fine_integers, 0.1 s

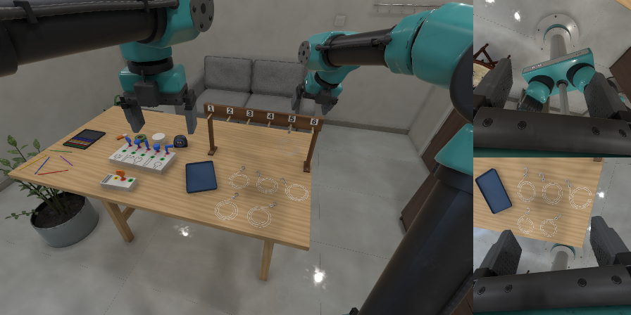R 507 -541 418, 39 -3 -92, -45 -87 -17, 90. L 439 -93 514, 0 0 -100, -51 -86 0, 94. Camera 45 -40 732, 69 -36 -63, -47 -88 0
50674,-54145,41793,-29098,7607,-6105,9015,43886,-9278,51383,30271,-8344,4,9400

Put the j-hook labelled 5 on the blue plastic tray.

51757,-53898,39098,-28127,7391,-8416,8115,43903,-9279,51376,30276,-8344,7,9400
